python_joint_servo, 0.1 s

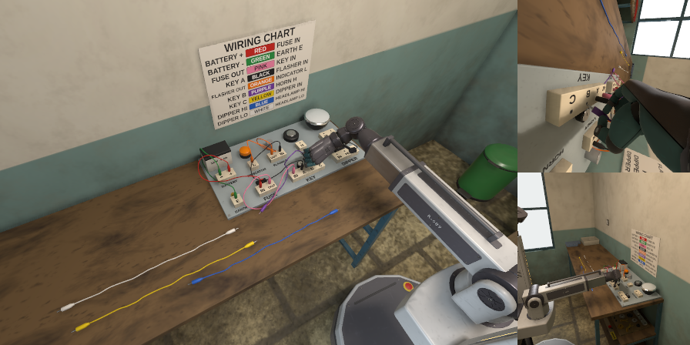R joints -5 95 115 54 -78 -143, 701 215 67, 66 40 -64, -57 82 -8, 0, tips 18 38 104, 19 57 103, 7 32 70, -8 29 64, -17 31 56. Torso joints 463. Base. Camera 90 646 841, 61 -23 -76, -38 -92 -3
arm.servo_j([-0.085, 1.659, 0.115, 0.941, -1.369, -2.495])
arm.gripper.move(0.000)
arm.move_thumb(0.018, 0.038, 0.104)
arm.move_index(0.019, 0.057, 0.103)
arm.move_middle(0.007, 0.032, 0.070)
arm.move_ring(-0.008, 0.029, 0.064)
arm.move_little(-0.017, 0.031, 0.056)
torso.move(0.463)
base.move(0.000, 0.000, 0.000)

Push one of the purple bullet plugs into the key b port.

arm.servo_j([-0.085, 1.658, 0.115, 0.943, -1.368, -2.496])
arm.move_thumb(0.019, 0.043, 0.101)
arm.move_index(0.020, 0.054, 0.101)
arm.move_middle(0.007, 0.032, 0.069)
arm.move_ring(-0.009, 0.029, 0.062)
arm.move_little(-0.017, 0.031, 0.057)
